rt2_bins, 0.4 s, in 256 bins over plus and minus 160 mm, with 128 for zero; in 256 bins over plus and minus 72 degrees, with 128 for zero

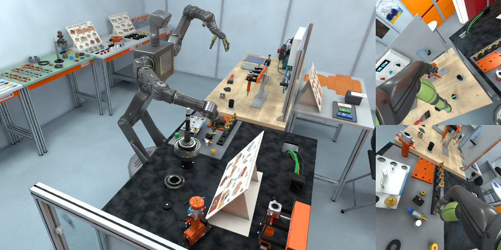R 582 -316 962, -8 1 -100, 33 94 -1, 0, tips 14 42 124, 16 53 126, 6 43 70, -10 40 62, -21 40 56. L 409 214 1281, 0 0 -100, -100 0 0, 96, tips 15 12 123, 21 -106 124, 4 -106 125, -13 -107 122, -28 -104 102. Base. Camera 938 -1598 1834, -32 78 -54, 92 40 3

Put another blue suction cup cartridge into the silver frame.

0 128 119 110 130 133 125 233 128 111 130 127 143 130 128 128 132 128 129 130 128 127 131 128 128 128 128 128 128 0 128 128 128 128 128 128 128 128 128 128 128 128 128 128 128 128 128 128
